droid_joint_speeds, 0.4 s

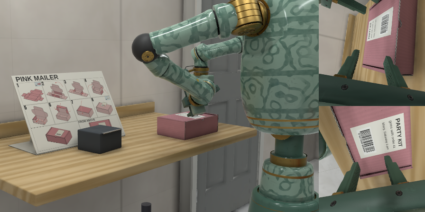R joints 83 16 -98 89 106 -94 11, 452 -35 135, 1 0 -100, 100 5 1, 50. L joints 74 44 -129 128 -14 -74 51, 397 101 131, 78 -47 -42, -45 5 -89, 50. Torso joints 392. Base. Camera -714 1315 386, 72 -68 -15, -69 -73 1

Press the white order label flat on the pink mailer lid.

[0.21, 0.58, -0.02, 0.61, 0.15, -0.06, 0.03, 0.55, 0.00, 0.00, 0.00, 0.00, -0.01, 0.00, 0.00, 0.55, 0.001, 0.000, 0.000, 0.000]
